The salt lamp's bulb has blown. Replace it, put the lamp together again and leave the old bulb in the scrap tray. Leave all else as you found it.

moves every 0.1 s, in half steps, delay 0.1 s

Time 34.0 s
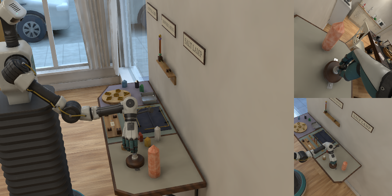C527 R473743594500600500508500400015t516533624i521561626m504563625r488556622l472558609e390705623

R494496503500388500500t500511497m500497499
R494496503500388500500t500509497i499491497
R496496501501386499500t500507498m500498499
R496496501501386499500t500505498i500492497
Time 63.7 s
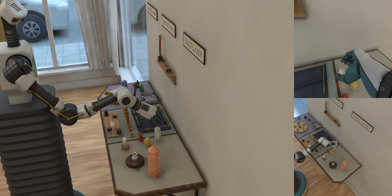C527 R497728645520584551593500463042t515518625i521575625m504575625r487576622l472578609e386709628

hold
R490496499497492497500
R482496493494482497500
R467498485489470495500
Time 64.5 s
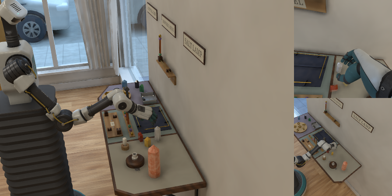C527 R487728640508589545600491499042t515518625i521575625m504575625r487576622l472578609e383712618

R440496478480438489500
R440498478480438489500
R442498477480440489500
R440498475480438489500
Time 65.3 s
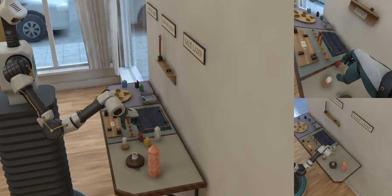C527 R462729628495598518560489579042t515518625i521575625m504575625r487576622l472578609e377710593

R466518489483450492500
R477528495484456493500
R487534499487460493500
R494530500490470496500
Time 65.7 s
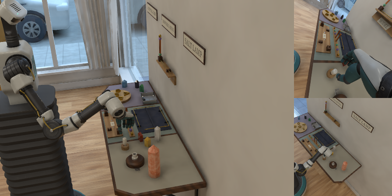C527 R456734625498600504527496596042t515518625i521575625m504575625r487576622l472578609e377710593

R496520501494480497500
R497510503497490497500
R499504501499494499500
R499500501
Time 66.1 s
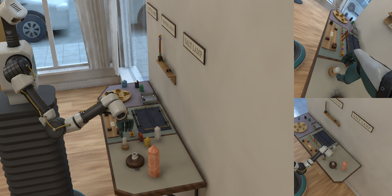C527 R456739625500600501514499599042t515518625i521575625m504575625r487576622l472578609e379710596

hold
hold
R499508501t500503500i499499500r500496500l500497500
R500520503t500508499i499497500m500498500
R500534503t500503500i500499500m500499500r500497500l500497500
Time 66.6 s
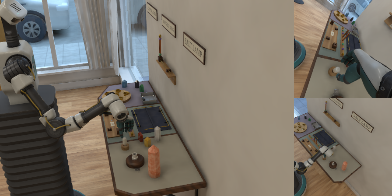C527 R456740625500600500513500599042t516519625i521575625m504575625r487575622l472577609e379710597

R503540503t500507499i500496500m500497500
R503538503t500501500i500499500m500499500
R500530503499500499500t500506499i500496500m500498500r500497500l500497500
R499522501t499499500i501500500m499500500
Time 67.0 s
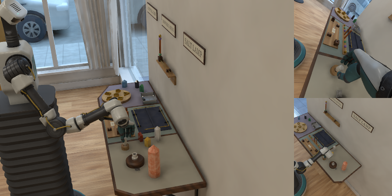C527 R457748626500600501514499599032t516525624i521571625m504573625r487572622l472574609e379712600

R499516501t500504500i500497500m500498500
R499508501t500498501i500499500m500496500
Rt500502500i500498500m500499500
Rt500497500m500498500
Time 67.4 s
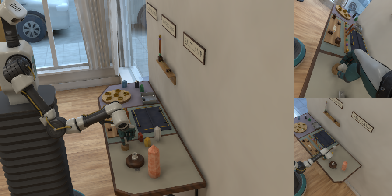C527 R457753626500600500514500599028t515528624i521569625m504571625r487569622l472572609e378712601

R497496503t500504500i500496500m500495500r500495500l500495500
Ri500496500m500495500
Rt500504500i500495500m500495500r500495500l500495500
Rt500503500i500495500m500495500r500495500l500494500
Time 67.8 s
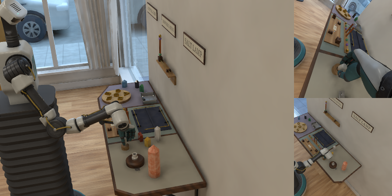C527 R457753626500600500514500599021t515530624i521565625m504566625r487565622l472567609e378712601

Rt500503500i500495500m500495500r500495500l500494500
Rt500499500i500501500m500495500r500494500l500494500
Rm500495500r500494500l500494500
Rm500497500r500494500l500494500
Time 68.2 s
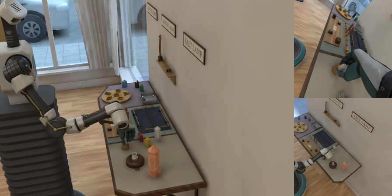C527 R457753626500600500514500599018t515529625i521564626m504560626r487559622l472560610e378712601

Rt500507498i500495499m500500499r500498500l501498500
Rt500512498i499493499
Rt500509498m500500499
Rm500497499
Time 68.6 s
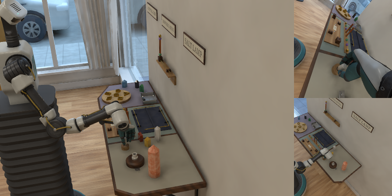C527 R457753626500600500514500599016t515532624i521563626m504561625r487555622l473557610e378712601

Rt501508498i500493498
Rt501509498
hold
R499494501
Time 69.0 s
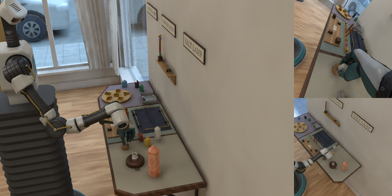C527 R457753626500600500514500599015t515531624i521562626m504560625r487556622l473557610e378712601

R499484501
R499470501
R499458499
R500448494
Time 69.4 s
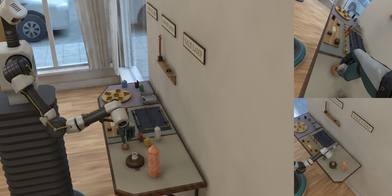C527 R457749626500600500514500599015t515532624i521562626m504561625r487556622l473557610e379712600

R505436483
R512428470
R523446445
R533468423
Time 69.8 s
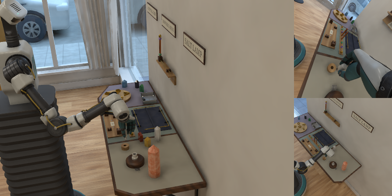C527 R459736621500600500514500599015t515532624i521562626m504561625r487556622l473557610e382708596

R537486410
R537494410
R533496420
R527498437
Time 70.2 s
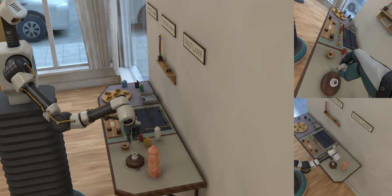C527 R468734602500600500514500599015t515532624i521562626m504561625r487556622l473557610e389698589

R516504460
R504510482t502510497i499493498
R498508493t502509498
R499502499
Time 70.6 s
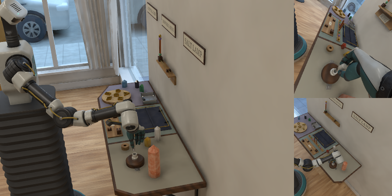C527 R471736594500600500514500599015t515532624i521563626m504560625r487556622l473557610e395691589

hold
Rt501509497
hold
hold
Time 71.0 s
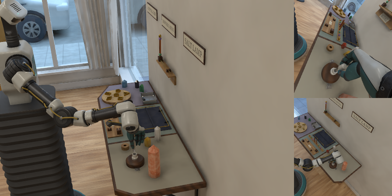C527 R471737594500600500514500599015t516531624i521563626m504560625r487556622l473557610e395691589

R497504500
R497512500
R497516503
R497514503
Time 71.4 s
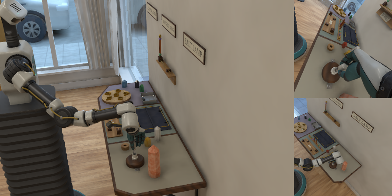C527 R472739593500600500514500599015t516531624i521563626m504560625r487556622l473557610e395691590

R496512501
R496510501500506500500
R499506501500532500500
R497500503500562500500
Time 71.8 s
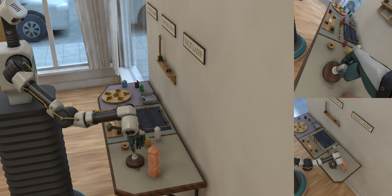C527 R472742593500600500518500598015t515531624i521562625m504560625r487556622l473557610e395692590

R494500503499582499500t500511497
R496500504500592500500t501513497i500493498
R497498506500596500500t502514496i500492497m501496498
R499498504501594499500
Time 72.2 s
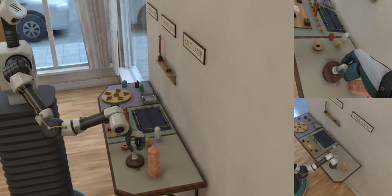C527 R472742593499600499570501571015t514532624i521562625m504560625r487556622l473557610e380702582

R499500504501596499500
R500498506500602500500
R500498506500606500500
R500498506499610499500
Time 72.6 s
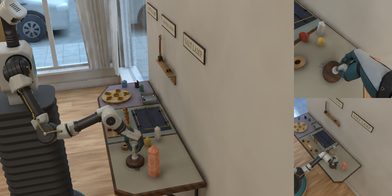C527 R472742594499600500600501507015t514532624i522562625m504561625r487556622l473557610e371711587

R501498504499612499500
R501498504499616499500
R500496503499614501500
R501496501499614501500t504513497
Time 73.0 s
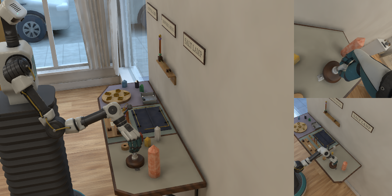C527 R472742594500600500573500432015t514532624i522562625m504561625r487556622l473557610e375716607

R501496501499612499500
R501496501499610499500
R501496501499604501500
R500496500499592501500
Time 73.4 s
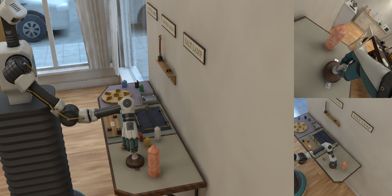C527 R472742594500600501502501400015t514532624i522562625m504561625r487556622l473557610e389707621

R500494500499578499500
R499494501499550499500
R499494501500524500500
R499494501500510500500t505513496m500495498
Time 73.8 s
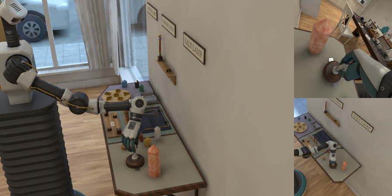C527 R472742593500600500457500410015t514532624i522562625m504561625r487556622l473557610e403692625

hold
hold
R499494501499496499500t503510497i499493498m500496499
Rt501504499i500497499m500499499
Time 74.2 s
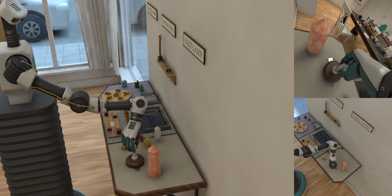C527 R472742594500600500455500411015t515532624i522562625m504561625r487556622l473557610e404690625

R500494500500502500500t500499500i500501500m500501500r500501500l500501500
R500496500500508500500t500497500i500503500m500503500r500503500l500503500
R499496501500504500500t500495500i500505500m500505500r500506500l500506500
R496496501500494500500t500492500i500507500m500508500r500511500l500511500
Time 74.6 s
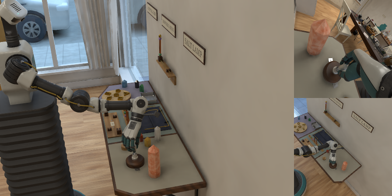C527 R473742593500600500453500412019t515530624i522564625m504564625r487557622l473559610e404689625

R496496501500468500500t500494500i500504500
R497496503500442500500t500497500m500504500r500509500l500508500
R496496504500420500500l500505500
R496496504501406499500m500499500
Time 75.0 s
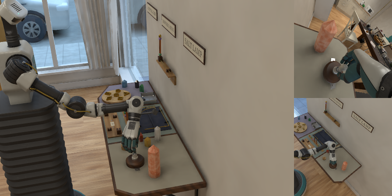C527 R473742594500600500481500402032t515524624i522570625m504570625r487569622l473570610e399697624

R494498503500398500500
R494496503500390500500
R496496501500390500500
R497496503500388497500
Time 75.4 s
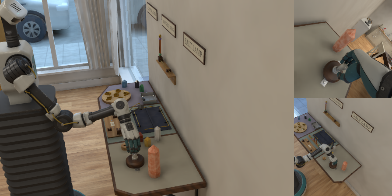C527 R472742594499600500554501416031t515524624i522569625m504570625r487571622l473573610e382713617

R497496503501386499500
R496494501500386500500
R496494501500390500500
R496496501501392499500
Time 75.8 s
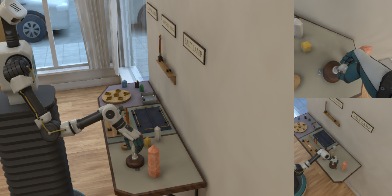C527 R472742594500600499599500483031t515524624i522569625m504569625r487571622l473573610e371716599

R497496500503394500500
R499496499501400501500
R499494499501406501500
R499494499501406501500
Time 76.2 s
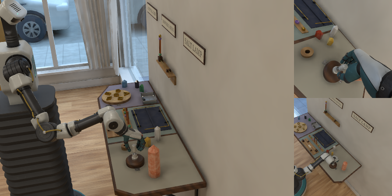C527 R471742594500600499583501555031t515524624i522569625m504569625r487571622l473573610e373707583

R499494499501408501500t500503500i499498500m500498500r500497500l500499500
R500494500503412500500t500506500i499495500m500495500r500494500l500490500
R500496500503418500500m500495500
R499494501500442500500t500505500i500495500m500495500r500494500l500495499
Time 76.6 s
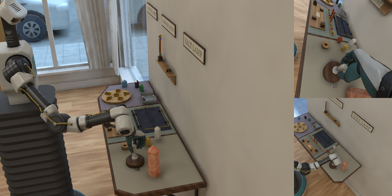C527 R471742593500600500532500595024t515527624i521566625m504566625r487567622l473567610e387698586

R496494504500472500500t500504500i500495500m500495500r500495500l500498499
Rt500500499i501500500m500499500r500494500l500497500
Rt501511497i500495499m500498499l500497500
Rt503522492i500490496m500496497
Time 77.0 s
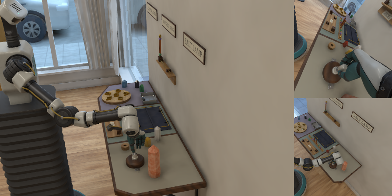C527 R471742593500600500513500599019t515530624i521563625m504562625r487560622l472562609e395691591

hold
R497496503500508500500i499490496m501494497
R497494503499534499500t502521493i499488496m501493498r500499500l500499500
R496494504499562499500t503526489i499485495m501491497
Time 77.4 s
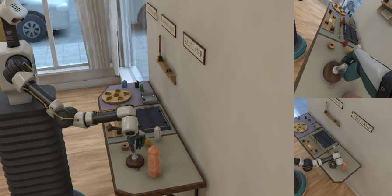C527 R471742593500600500519500598014t515533623i521562625m504562624r487559622l473561609e395692590

R496496504500580500500t503528488i499484494
R497496506501590499500t503527489m500490497r500499500l500499500
R499496507500592500500t503525490i498485495l500499500
R500496506500594500500t503523491i499486495m500491497
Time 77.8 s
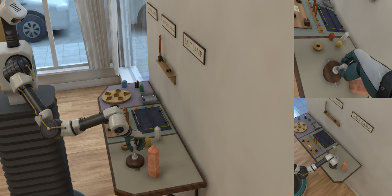C527 R471742593500600500571500571013t515534624i522562625m504562625r487557622l473560609e379702582

R500496506499596499500t503519493i499489496m501493497
R500496506499602499500t502516495i499491497m501495498
R501496504500606500500t502512496i499493498m501496498
R503496503500610500500t502511497m501495498
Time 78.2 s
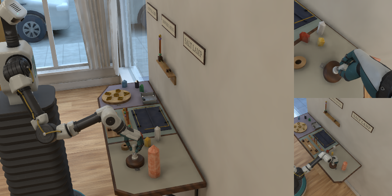C527 R471742594500600500600500507014t514533624i521562625m504562625r487557622l472559609e370712587

R503498503497612500500t502510497
R503496503497614500500t502511497
R501496501499614501500t502513496
R501498501499612501500t502514496m500494498
